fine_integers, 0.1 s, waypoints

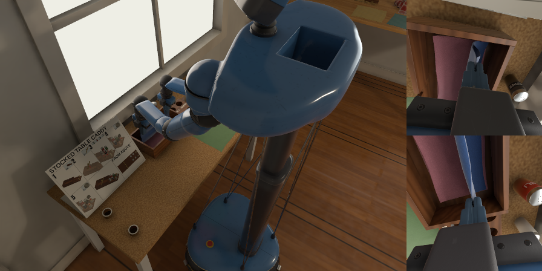R 608 -176 871, 10 0 -100, 100 -1 10, 2. L 610 29 873, 10 0 -99, 99 -1 10, 2. Base. Camera -260 778 2050, 36 -57 -74, -84 -55 1
60779,-17626,87144,21797,21594,1039,188,61027,2945,87250,21805,21558,1132,184,0,0,0

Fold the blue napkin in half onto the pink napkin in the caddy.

59214,-17553,85638,21578,21369,1477,0,59397,2930,85764,21586,21355,1439,0,-1,14,12
